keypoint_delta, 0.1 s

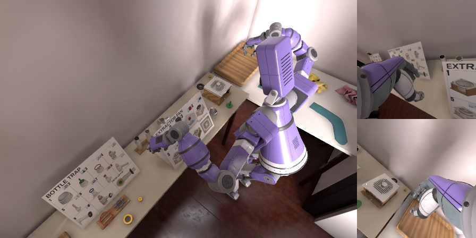R 457 913 1159, 0 100 0, -86 0 51, 27, tips 15 26 124, 24 68 125, 6 67 125, -10 40 66. L -117 941 468, 1 100 0, 100 -1 2, 42, tips 15 -18 124, 24 -75 125, 6 -75 125, -10 -40 66. Base. Camera 2097, -2 82 57, 100 2 0

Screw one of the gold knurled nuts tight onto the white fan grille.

R500500500t500500500r500500500 L469521458492500509503499491t500500500m500500500r500500500 B500500500
